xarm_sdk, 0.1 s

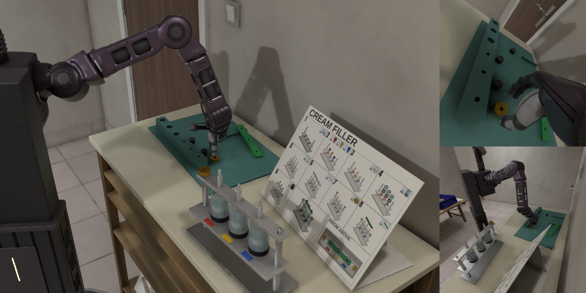R 204 -552 59, 0 0 -100, 100 -1 0, 40, tips 12 13 104, 20 66 105, 6 66 106, -9 34 56, -18 32 50. Base. Camera -1102 -491 862, 85 -5 -52, -7 -100 -1
arm.set_servo_cartesian([203.7, -552.4, 58.5, -179.9, 0.0, 89.4])
arm.set_gripper_position(424)
arm.move_thumb(12.5, 12.9, 104.2)
arm.move_index(20.2, 65.7, 105.3)
arm.move_middle(5.8, 65.8, 105.7)
arm.move_ring(-8.7, 33.7, 55.7)
arm.move_little(-18.1, 32.5, 49.9)
base.move(0.0, 0.0, 0.0)

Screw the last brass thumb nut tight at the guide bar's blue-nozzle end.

arm.set_servo_cartesian([205.6, -552.2, 57.3, -180.1, 0.5, 89.8])
arm.set_gripper_position(426)
arm.move_thumb(12.6, 12.8, 104.3)
arm.move_ring(-8.8, 34.3, 55.0)
arm.move_little(-17.4, 32.7, 49.3)
